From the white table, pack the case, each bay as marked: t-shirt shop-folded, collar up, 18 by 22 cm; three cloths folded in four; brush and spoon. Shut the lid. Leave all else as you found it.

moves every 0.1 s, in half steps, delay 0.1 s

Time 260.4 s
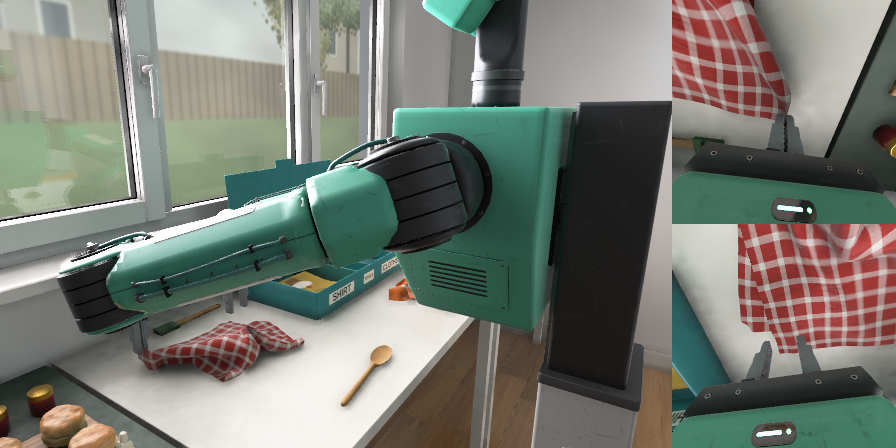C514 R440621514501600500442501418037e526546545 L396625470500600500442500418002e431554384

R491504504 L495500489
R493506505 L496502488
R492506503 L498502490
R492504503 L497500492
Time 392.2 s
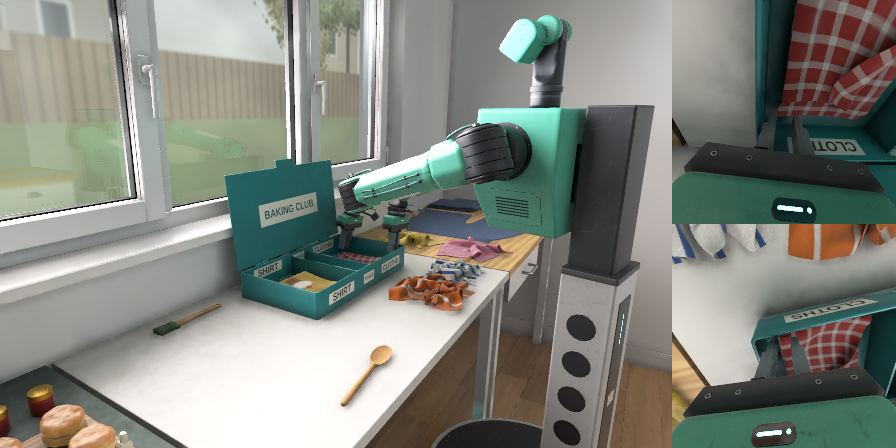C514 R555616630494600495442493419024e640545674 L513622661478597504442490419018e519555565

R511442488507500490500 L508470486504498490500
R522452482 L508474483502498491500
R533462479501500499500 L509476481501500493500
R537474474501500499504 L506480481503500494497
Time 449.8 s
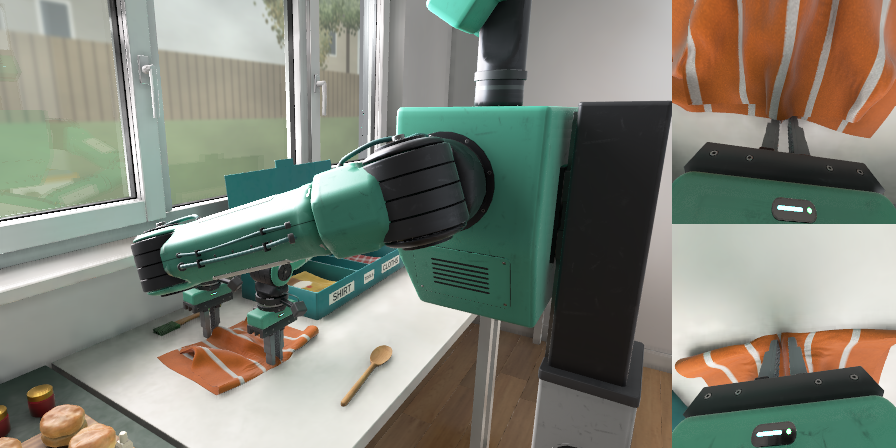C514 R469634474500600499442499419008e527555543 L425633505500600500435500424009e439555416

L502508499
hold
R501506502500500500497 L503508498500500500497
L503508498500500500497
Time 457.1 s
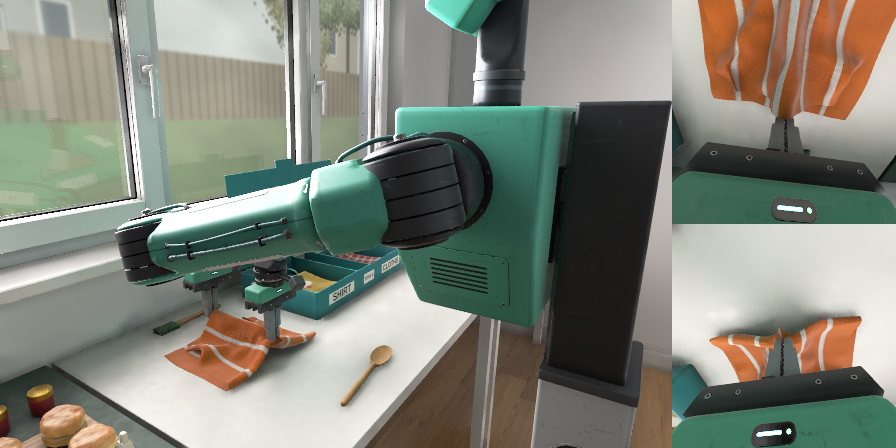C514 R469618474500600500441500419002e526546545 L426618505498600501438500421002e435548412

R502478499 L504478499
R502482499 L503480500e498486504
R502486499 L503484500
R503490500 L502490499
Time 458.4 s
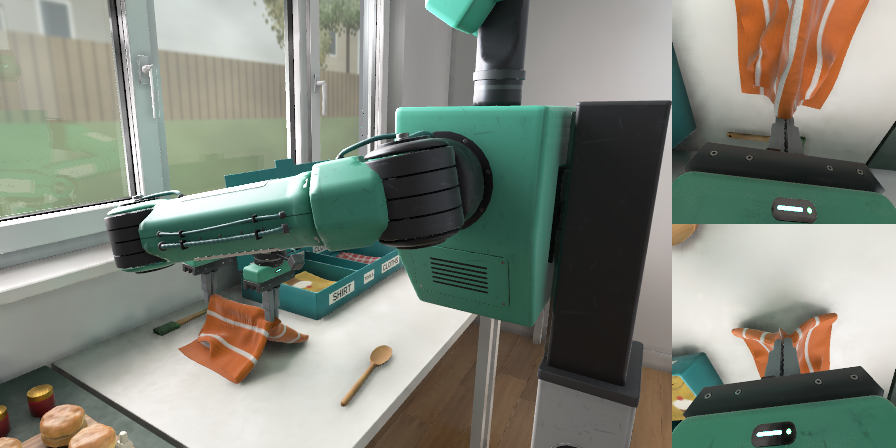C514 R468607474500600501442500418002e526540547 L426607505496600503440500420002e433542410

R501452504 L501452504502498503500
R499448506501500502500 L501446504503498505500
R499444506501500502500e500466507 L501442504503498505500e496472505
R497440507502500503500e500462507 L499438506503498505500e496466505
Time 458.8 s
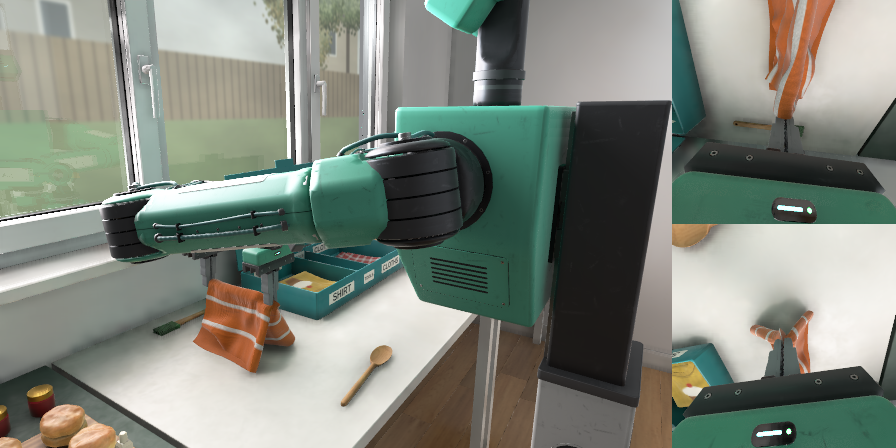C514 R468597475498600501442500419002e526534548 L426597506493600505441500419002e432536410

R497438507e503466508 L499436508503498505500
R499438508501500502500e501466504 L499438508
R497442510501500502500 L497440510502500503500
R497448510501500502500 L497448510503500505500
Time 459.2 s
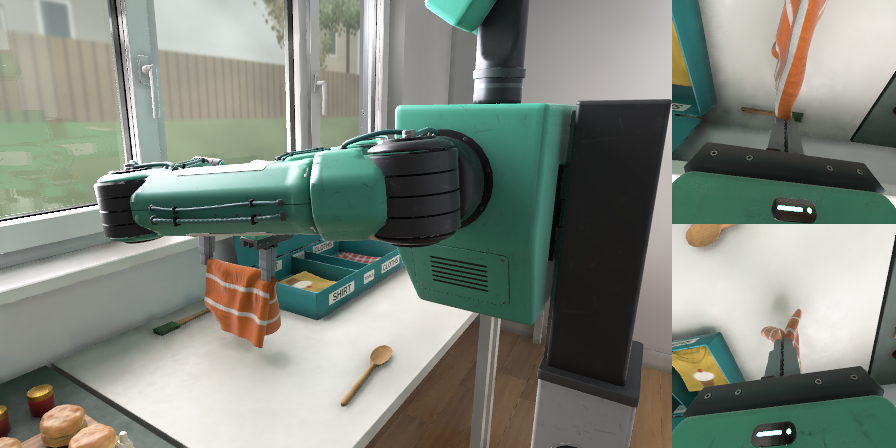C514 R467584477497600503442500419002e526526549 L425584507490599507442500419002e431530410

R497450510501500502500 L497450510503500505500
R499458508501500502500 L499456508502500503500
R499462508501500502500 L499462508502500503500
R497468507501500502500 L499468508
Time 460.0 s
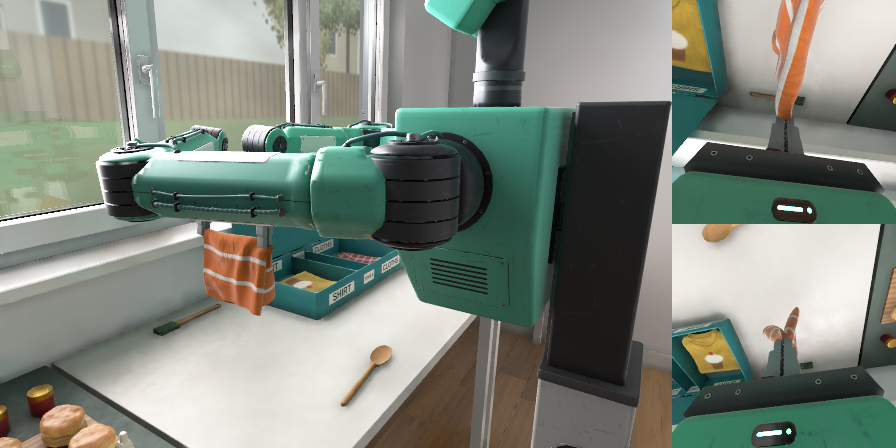C514 R465568481494600504442500419002e527519550 L424569511486598510442500419002e432523412

hold
hold
hold
hold
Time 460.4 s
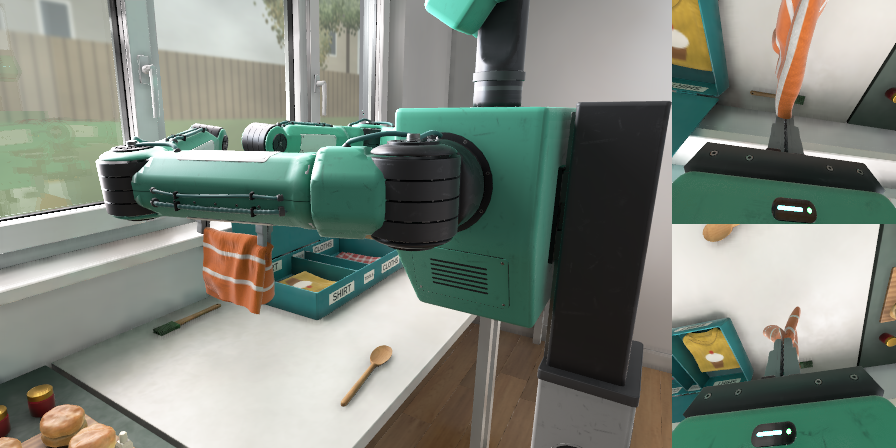C514 R465568481494600504442500419002e527519550 L424568511486598510442500419002e432523412

hold
hold
R503498500
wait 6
R500498497 L500496497
R499498491500498500500 L496496491500498500500 B500499498
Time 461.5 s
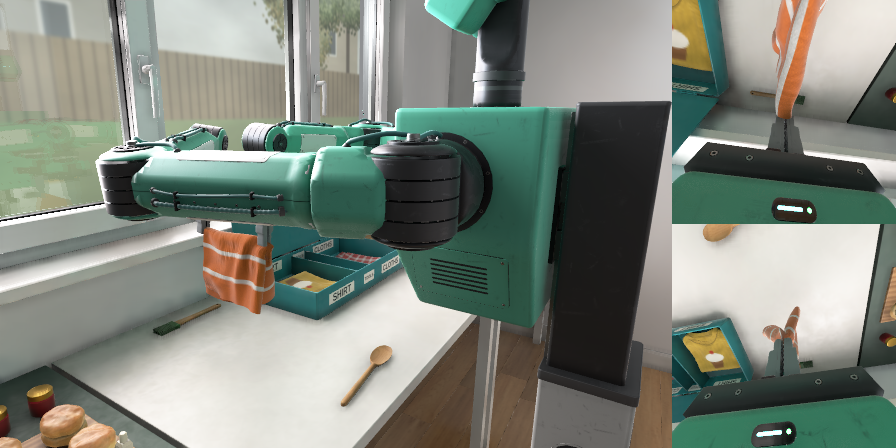C514 R465568481494600504442500419002e527519550 L424568511486598510442500419002e432523412

R495498486 L492498481e496496491 B500498494
R492498479500496500500 L489498474500496500500 B500497490
R488498474500494500500 L484498467500494503500 B500496488
R485498469500494500500 L478500459498494501500 B500495485
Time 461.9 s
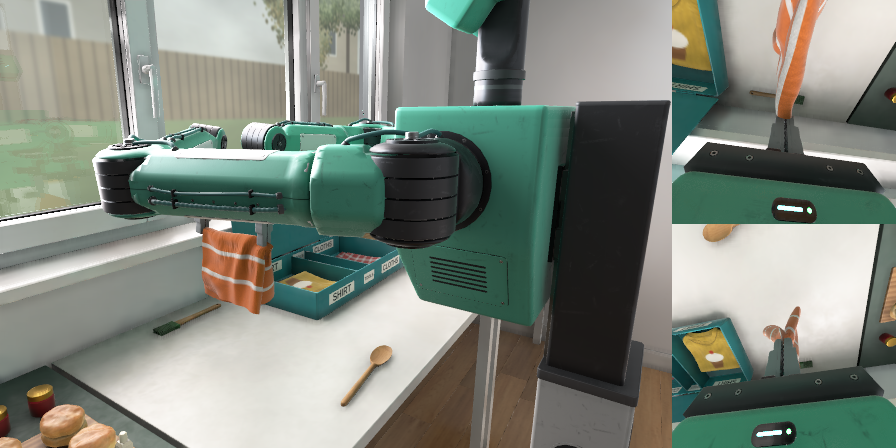C514 R465568480495600504442500418002e528519549 L423568510486598510442500418002e431523412

R481498462498494501500 L475498454500494500500 B500494483
R480498457498492501500 L471496446500492500500 B500494481
R480498455500492500500 L470498442500490500500 B500493479
R478498454501492502500 L469498440500490500500e487496449 B500493478
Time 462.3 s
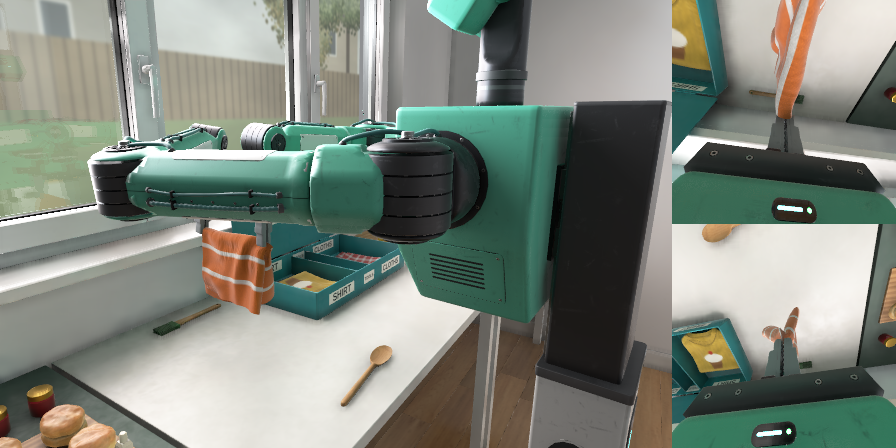C514 R465568480495600504442500418002e530519547 L423568510485598510442500418002e428524412

R478498453501490502500e469492461 L470498439500492500500 B500493478
R478498453500490500500 L469496440500492500500 B501493478
R478496455499492501500 L470496443499492501500 B501493479
R479498460499492501500 L471498448499492501500 B500493480
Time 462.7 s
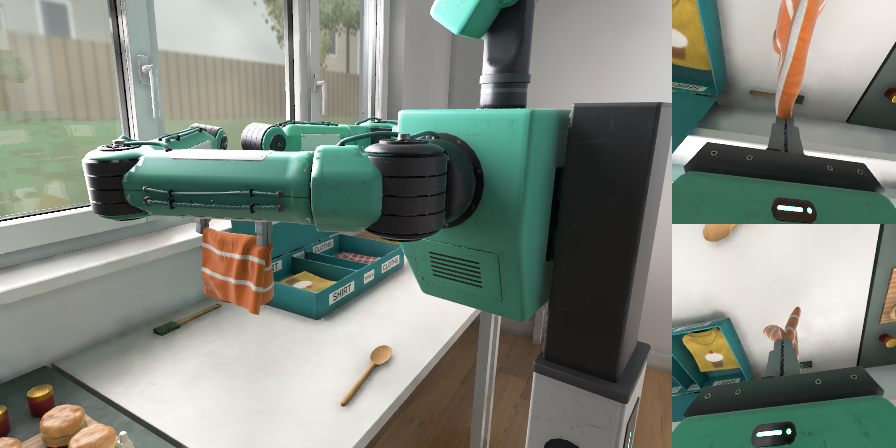C514 R465568480495600504442500418002e532518545 L423568510485598511442500419002e427523412

R484498466500494500500 L475498454500492500500 B500494482
R486498466500494500500 L479496456500492500500 B500495484
R488498472501494501500 L483498463 B500496487
R492498479 L487500473500496500500 B500496490
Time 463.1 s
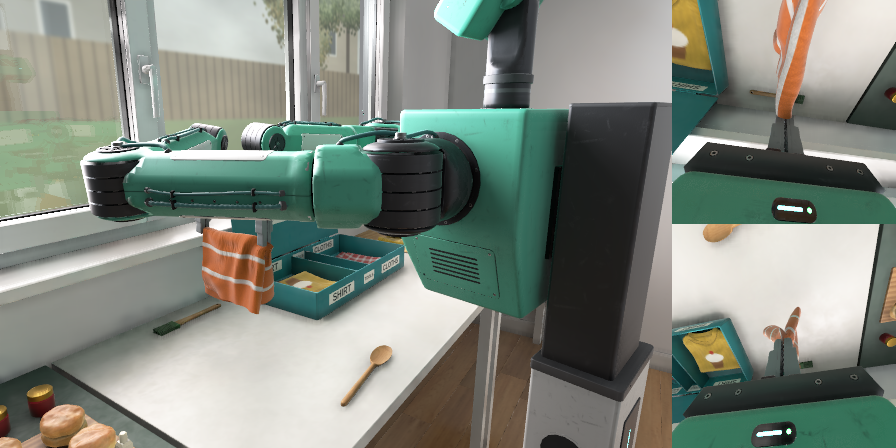C514 R465568481495600504442500419002e535518542 L423568511485598510442500418002e426524412

R495498487500498500500 L492498485 B500498493
R500498494 L500498494
hold
hold
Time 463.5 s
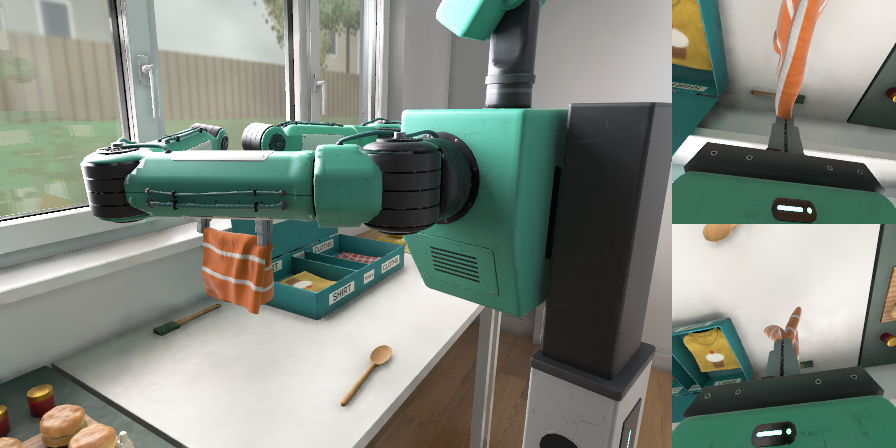C514 R465568481495600504442500419002e537518541 L423568511485598510442500419002e426524413

hold
hold
hold
B500498500
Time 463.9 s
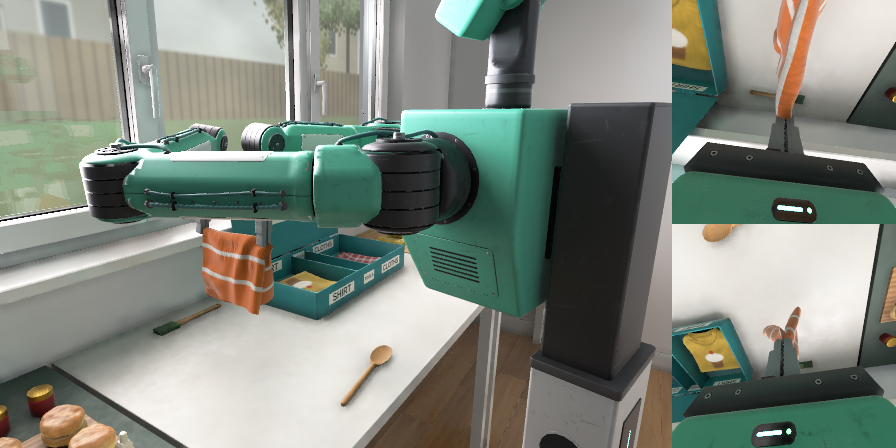C514 R465568480495600504442500419002e537518541 L423568511485598510442500419002e426524413

B502493500
B505485500
B507477500
B509468500
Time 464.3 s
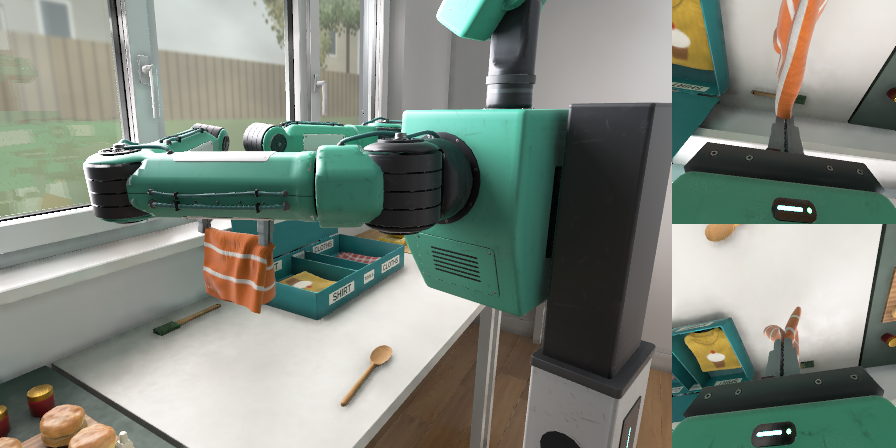C514 R467568484495600505442501419002e540518547 L425568514486598511442500419002e429524418

B512461500
B514454500
B515449500
B516444500
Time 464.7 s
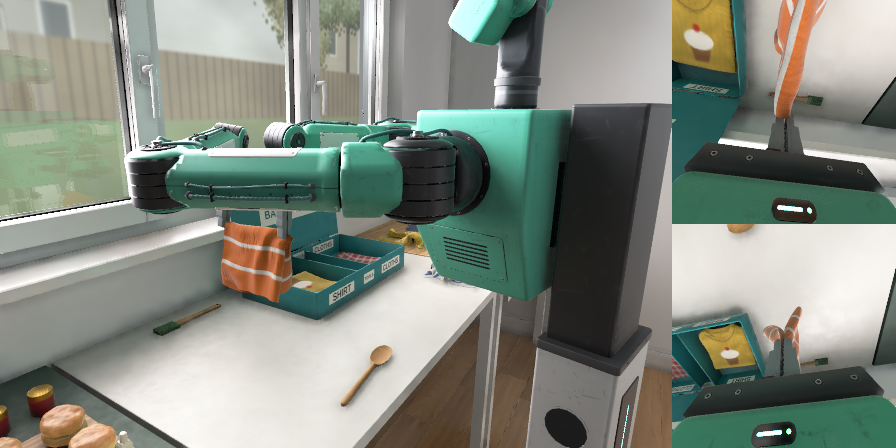C514 R477568501495600504442500419002e550518564 L435568531485598510442500419002e440524436

B518440500
B519437500
B520433500
B519433500
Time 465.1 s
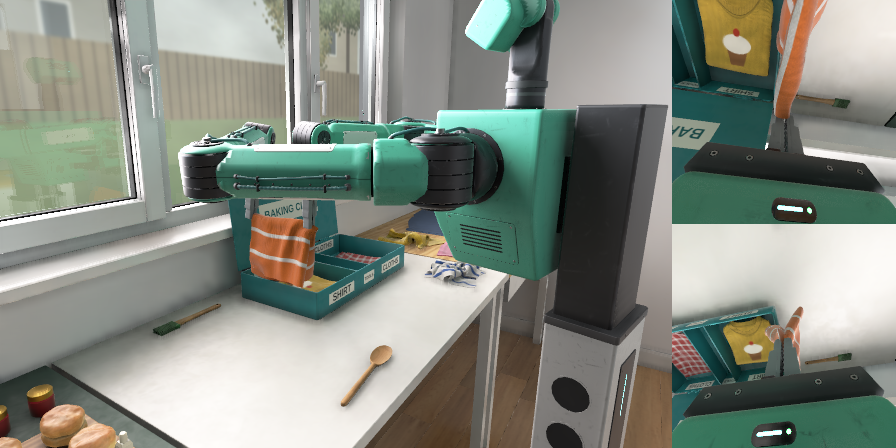C514 R491568524495600504442500419002e565518588 L450568554485598511442500419002e454524460

B519433499
B519435499
B519437500
B518440500
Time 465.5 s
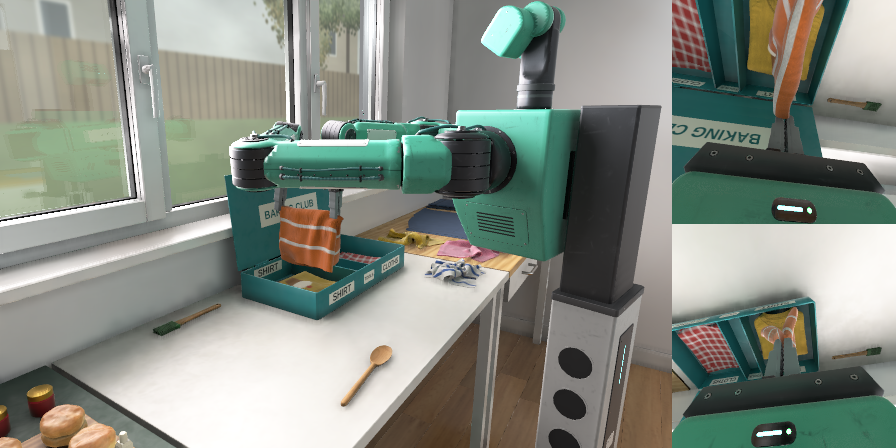C514 R507568550495600504442500419002e581518614 L466568581485598510442500419002e470524485

L501498499 B517444500
B515450500
B513455500
B511462500
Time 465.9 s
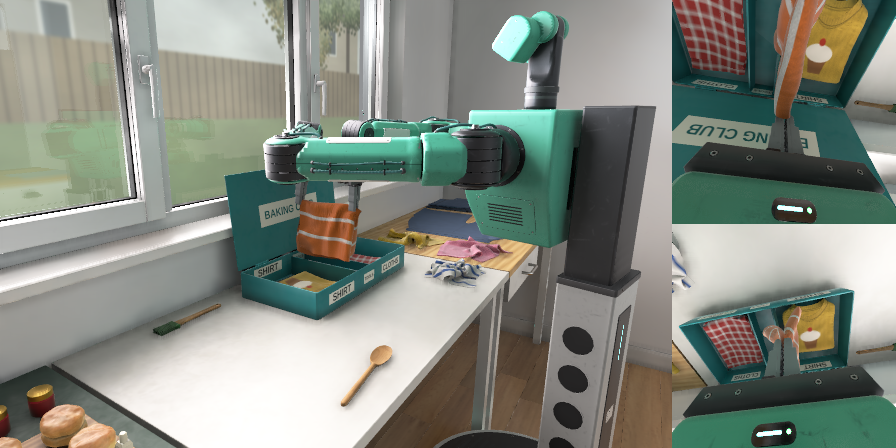C514 R520568572495600504442500419002e593518634 L478568602485598510442500419002e482524505

B509470500
B507477500
B504485500
hold
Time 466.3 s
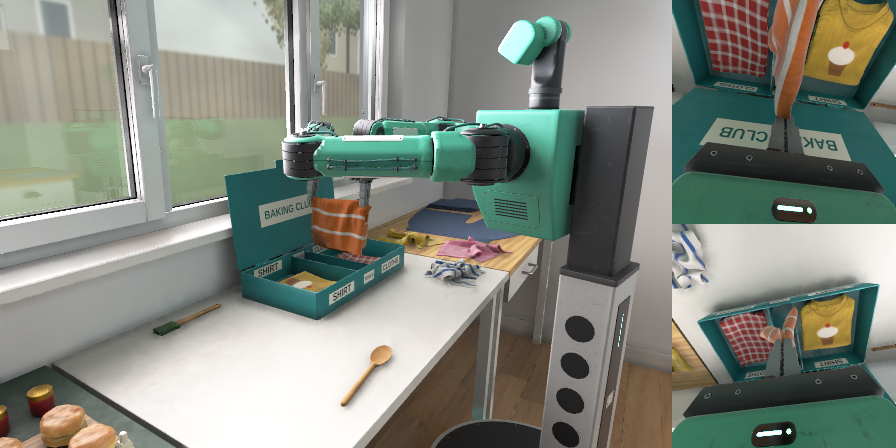C514 R527568583495600504442500419002e599518643 L485568613485598510442500419002e488524515

hold
hold
hold
hold
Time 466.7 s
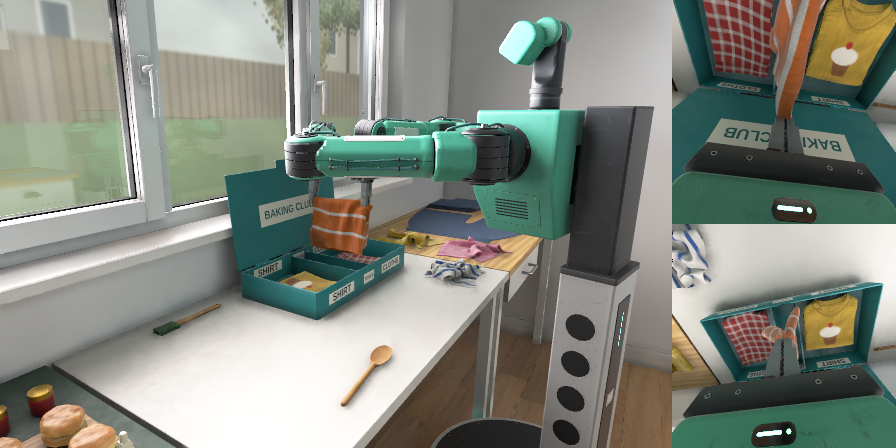C514 R527568582495600504442500419002e599518643 L485568613485598511442500419002e488524515

hold
hold
hold
hold
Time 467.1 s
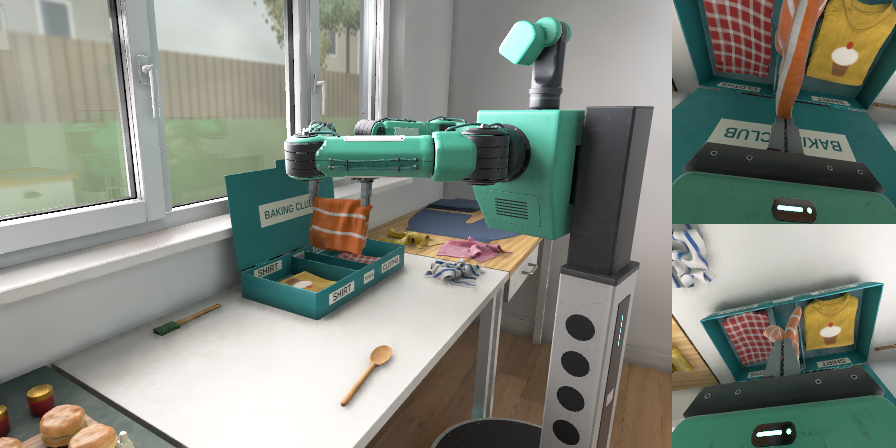C514 R527568583495600504442500419002e599518644 L486568613485598510442500419002e488524515

R503498500
hold
hold
hold
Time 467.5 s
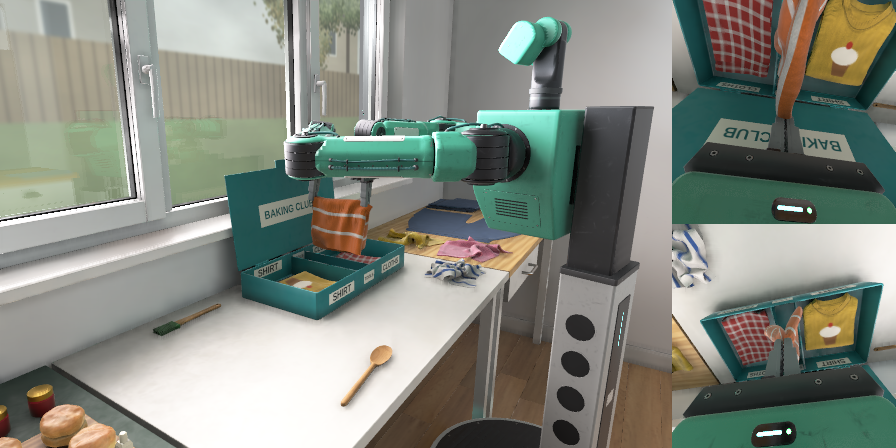C514 R527568583495600504442500419002e599518644 L485568613485598510442500419002e488524515

hold
hold
hold
hold
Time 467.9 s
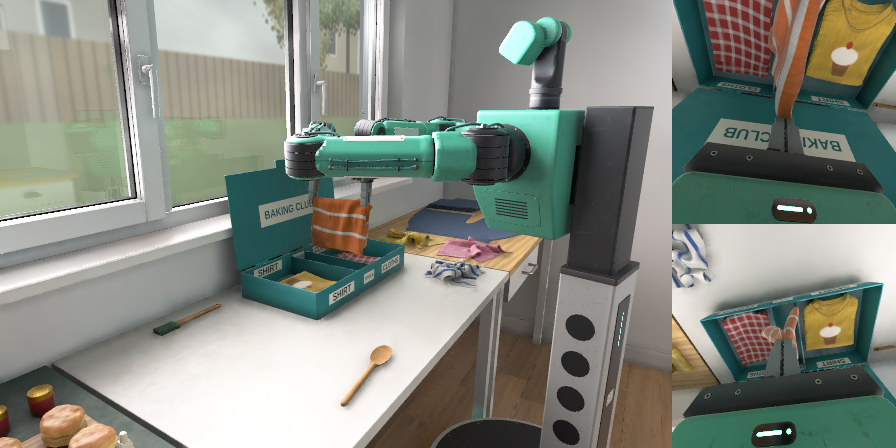C514 R527568583495600504442500419002e599518644 L485568613485598510442500419002e488524515

hold
hold
hold
hold
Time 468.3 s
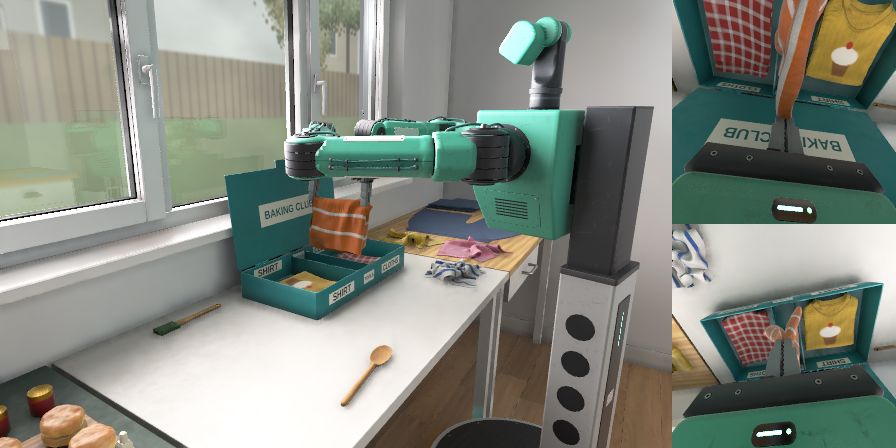C514 R527568583495600504442500419002e599518644 L485568613485598510442500419002e488524515

hold
hold
hold
hold
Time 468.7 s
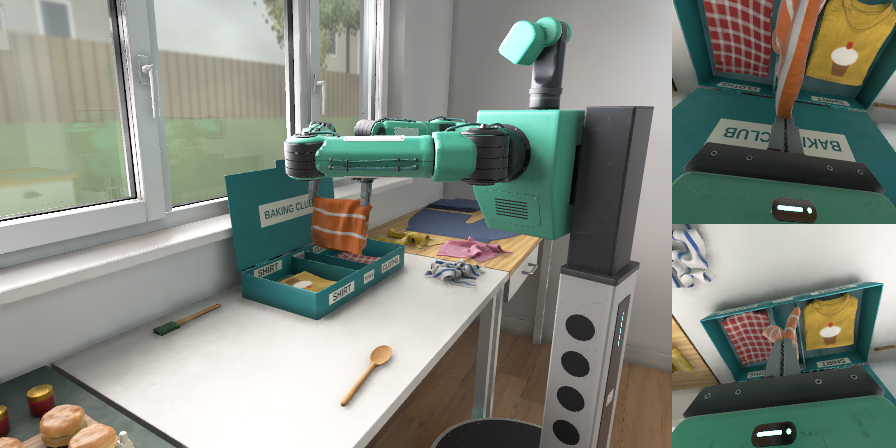C514 R527568583495600504442500419002e599518644 L485568613485598510442500419002e488524515

hold
hold
hold
hold
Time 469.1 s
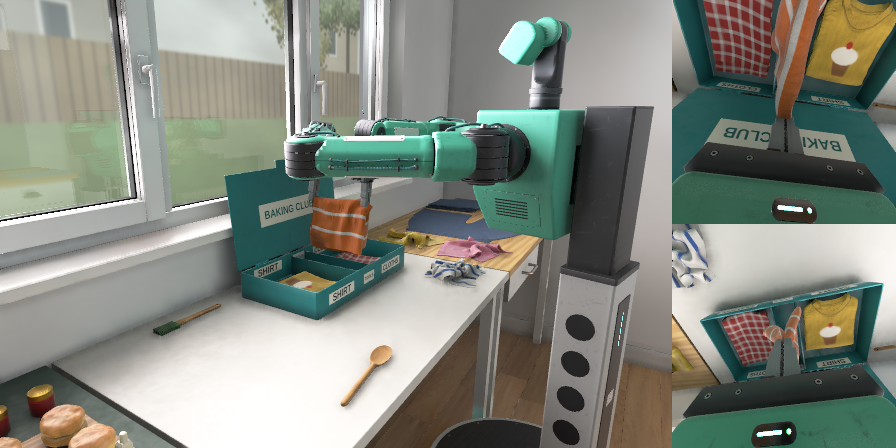C514 R527568583495600504442500419002e599518644 L485568613485598510442500419002e488524515

hold
hold
hold
hold
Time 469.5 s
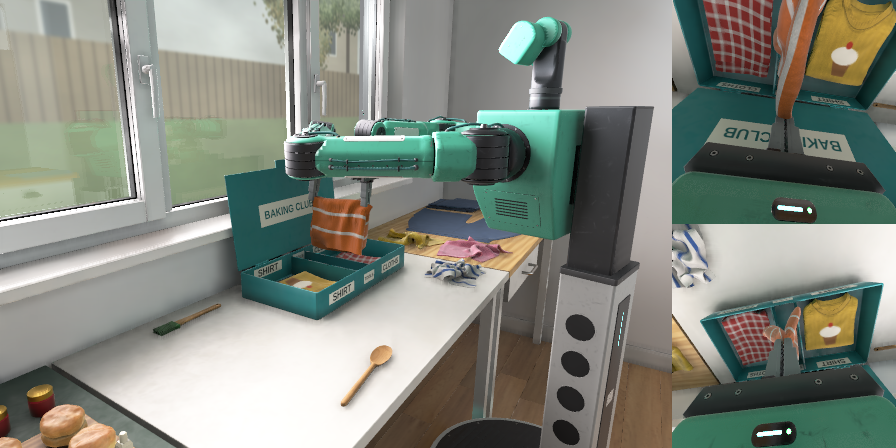C514 R527568583495600504442500419002e599518644 L485568613485598510442500419002e488524515

hold
hold
hold
hold
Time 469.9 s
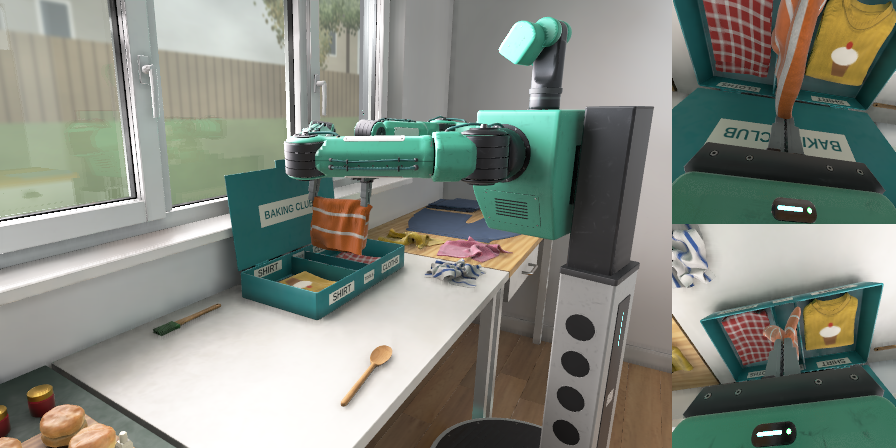C514 R527568583495600504442500419002e599518644 L485568613485598510442500419002e488524515

hold
hold
hold
hold
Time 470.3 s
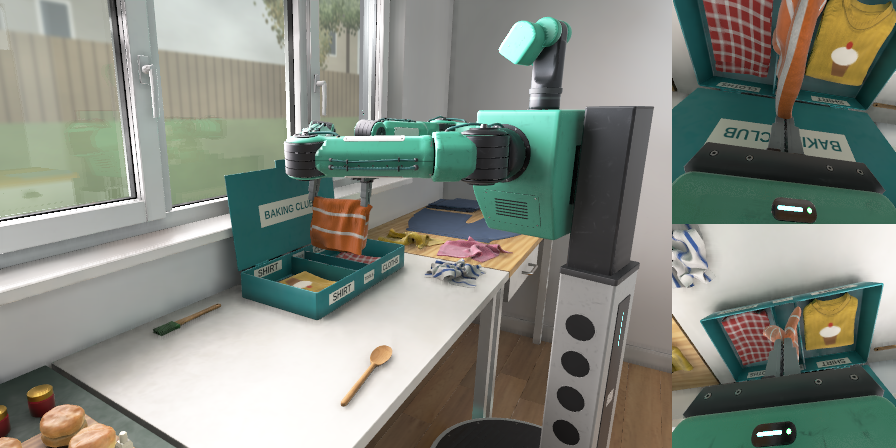C514 R527568583495600504442500419002e599518644 L485568613485598510442500419002e488524515

hold
R494500497 L494500497
R487504496 L486504495
R483508495 L481506494501500501500
R481508494 L481508494
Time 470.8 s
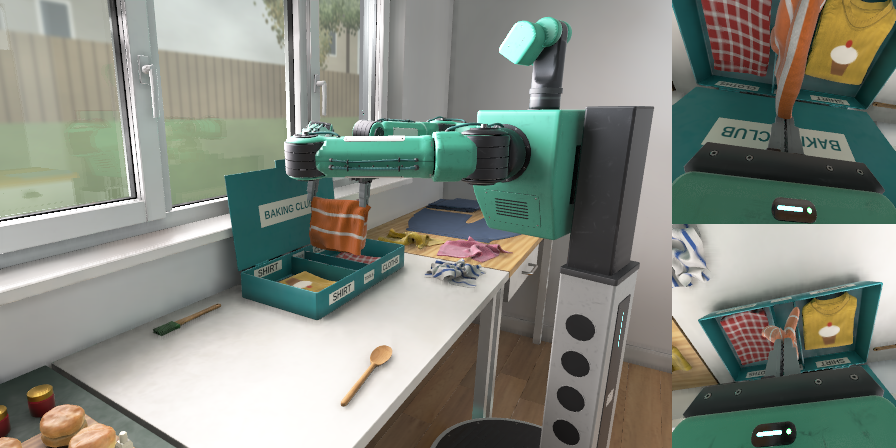C514 R525569582495600504442500419002e597519641 L483569612485598511442500419002e488525514

R481510494 L481508494
R483512495 L483510495
R484514496 L483512495500500503500
R484516496 L483516495502500504500
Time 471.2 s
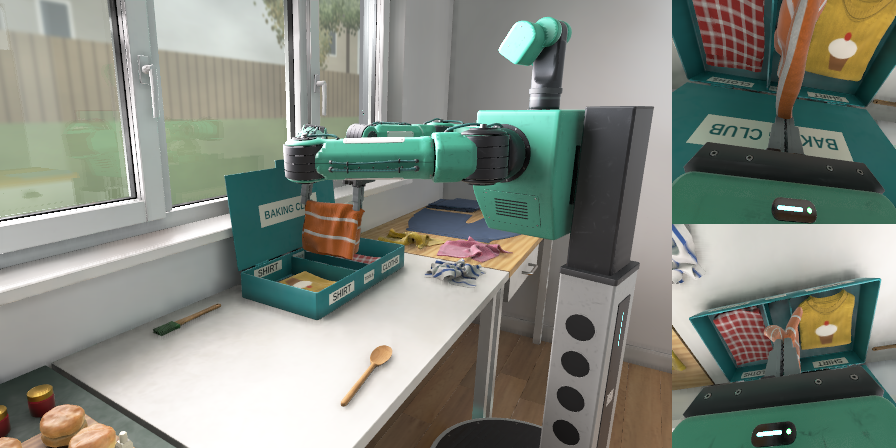C514 R520572581495600504442500419002e595521638 L478572611485598511442500419002e488526512

R487520496 L484520496
R491524498 L489522498501498501500
R499530501 L497528500
R503536503 L503534503501500501500
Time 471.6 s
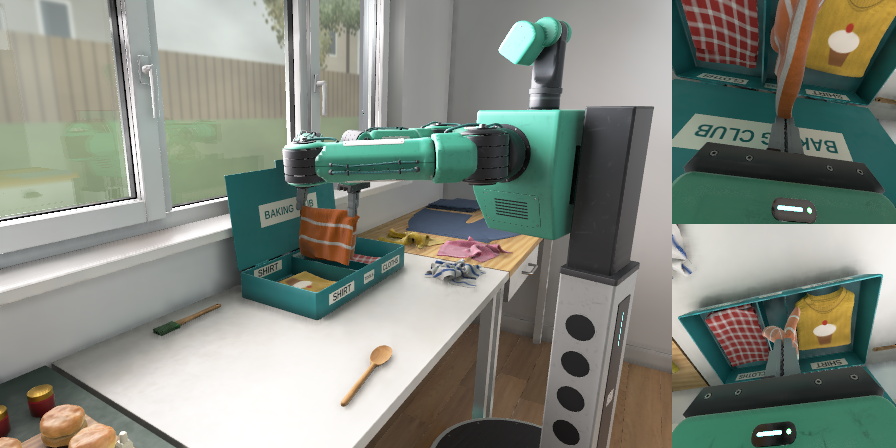C514 R517577581495600504442500419002e594524636 L475577611483598512442500418002e488529511

R507538504500500503500 L507538504
R512538508497500503500 L510538507499500501500
R516536518494500503500e517522523 L515534516497500503500e504512528
R522532526494500503500e523520532 L521532525496500504500e506510538
